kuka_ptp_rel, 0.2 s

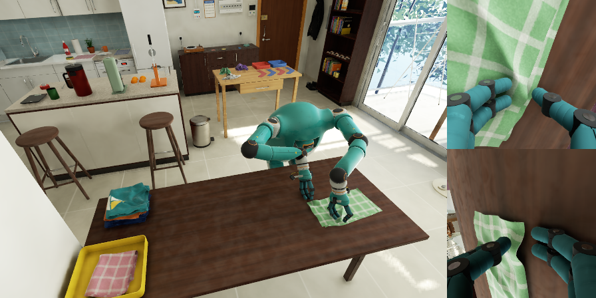R joints 119 72 -91 141 44 -83 -76, 505 -152 27, 67 -1 -74, -74 -1 -67, 24, tips 0 -21 145, 12 20 146, -12 20 147. L joints 129 15 -87 46 -96 83 82, 659 -71 22, 28 12 -95, 88 36 31, 24, tips 0 21 145, 12 -20 146, -12 -19 146. Torso joints 316. Base. Camera 1253 -731 959, -81 14 -58, 20 98 -5

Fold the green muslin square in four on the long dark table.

R: PTP_REL {A1 1.67, A2 0.81, A3 1.34, A4 -0.44, A5 6.04, A6 0.99, A7 -1.99}
R: GRIP(24.8)
L: GRIP(24.9)
